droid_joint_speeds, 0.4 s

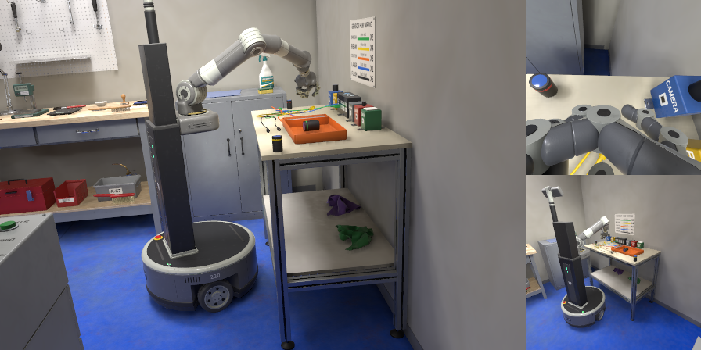R joints 47 56 70 93 -44 38 33, 756 120 941, 41 52 -75, 88 -43 18, 16, tips 0 -17 167, 30 -53 61, 0 22 178, -30 -54 60. Torso joints 660. Base. Camera -406 -2128 1274, 33 89 -30, 93 -37 -8

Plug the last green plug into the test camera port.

[-0.11, 0.09, -0.06, 0.03, -0.11, -0.18, 0.03, 0.89, 0.000, 0.000, 0.000, 0.000, 0.000, 0.000, 0.000, 0.000, 0.000, 0.000, 0.000, 0.000, 0.003, 0.000, 0.000, 0.000]
